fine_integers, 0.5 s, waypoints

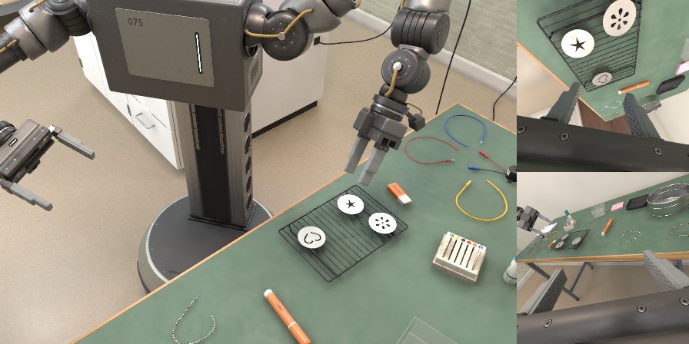R 507 -42 1026, 14 94 -31, 96 -20 -20, 110. L 308 458 976, 54 -25 -80, 81 43 41, 61. Camera 1004 447 1626, -69 -19 -69, -26 97 0
50659,-4224,102592,-16542,-11519,-10052,11000,30781,45766,97595,14070,20737,1293,6145

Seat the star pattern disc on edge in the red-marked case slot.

50595,-4139,102658,-16537,-11533,-10053,11000,29725,45373,91008,8610,24969,-2309,6145
